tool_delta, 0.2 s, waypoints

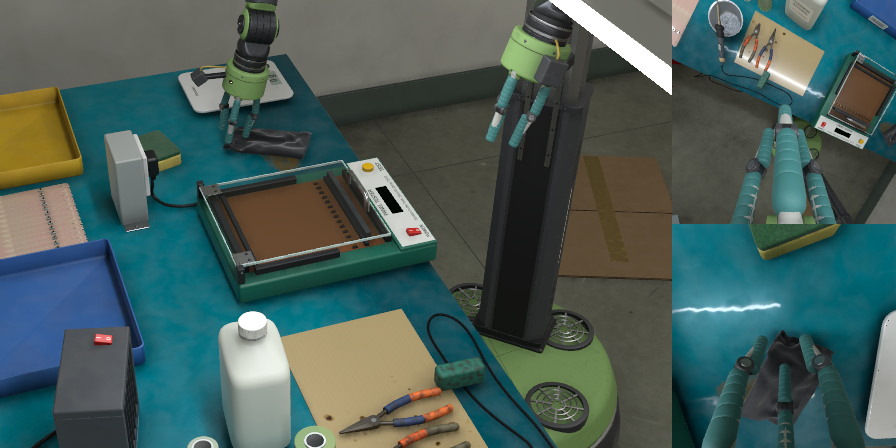R -182 1181 1863, -24 97 -8, -74 -13 65, 44. L 249 832 1320, -32 93 -20, -92 -25 29, 30. Camera 1974, 1 60 80, 100 -2 0

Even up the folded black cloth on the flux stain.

R500513478498500502500 L500500500
